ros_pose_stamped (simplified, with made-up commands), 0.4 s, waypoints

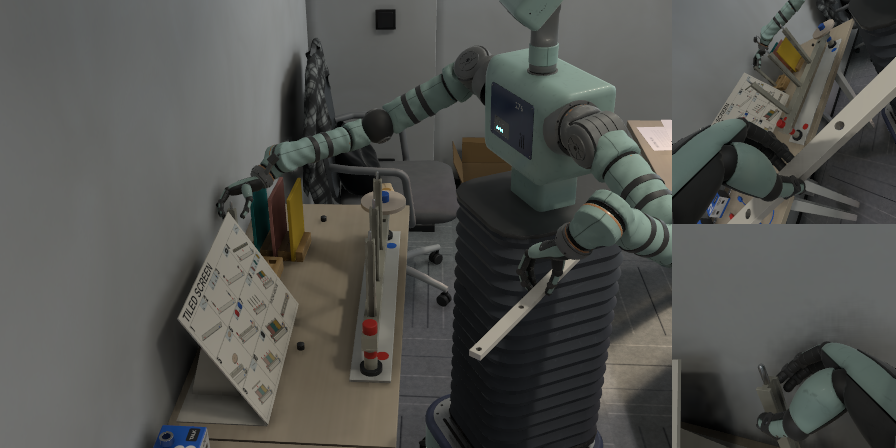R 711 -224 208, 40 75 -52, 88 -47 0, 35, tips 13 15 104, 18 63 105, 4 63 105. L 301 499 332, 0 0 -100, -54 84 0, 17, tips 12 -27 106, 18 -56 105, 4 -57 107. Base. Camera 1014 1501 1146, -27 -83 -49, -94 34 -4
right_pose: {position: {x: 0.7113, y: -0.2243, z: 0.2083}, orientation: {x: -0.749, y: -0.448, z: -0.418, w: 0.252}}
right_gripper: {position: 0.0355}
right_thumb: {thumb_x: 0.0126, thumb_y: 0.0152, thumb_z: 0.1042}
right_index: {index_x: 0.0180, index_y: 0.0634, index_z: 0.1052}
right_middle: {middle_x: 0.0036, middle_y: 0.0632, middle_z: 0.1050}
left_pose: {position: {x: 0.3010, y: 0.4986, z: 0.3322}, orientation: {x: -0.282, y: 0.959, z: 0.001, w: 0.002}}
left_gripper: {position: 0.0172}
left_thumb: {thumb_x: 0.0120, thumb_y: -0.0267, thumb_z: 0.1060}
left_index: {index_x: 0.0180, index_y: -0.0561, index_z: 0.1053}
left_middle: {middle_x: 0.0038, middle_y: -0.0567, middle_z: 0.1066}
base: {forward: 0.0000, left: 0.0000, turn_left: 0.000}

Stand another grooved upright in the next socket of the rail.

right_pose: {position: {x: 0.7149, y: -0.2198, z: 0.2048}, orientation: {x: -0.750, y: -0.447, z: -0.417, w: 0.252}}
right_gripper: {position: 0.0362}
right_thumb: {thumb_x: 0.0127, thumb_y: 0.0149, thumb_z: 0.1042}
right_index: {index_x: 0.0180, index_y: 0.0628, index_z: 0.1052}
right_middle: {middle_x: 0.0036, middle_y: 0.0641, middle_z: 0.1051}
left_pose: {position: {x: 0.3010, y: 0.4981, z: 0.3328}, orientation: {x: -0.282, y: 0.959, z: 0.001, w: 0.002}}
left_gripper: {position: 0.0033}
left_thumb: {thumb_x: 0.0130, thumb_y: -0.0415, thumb_z: 0.1017}
left_index: {index_x: 0.0184, index_y: -0.0496, index_z: 0.1036}
left_middle: {middle_x: 0.0040, middle_y: -0.0483, middle_z: 0.1037}
base: {forward: 0.0002, left: 0.0001, turn_left: 0.000}
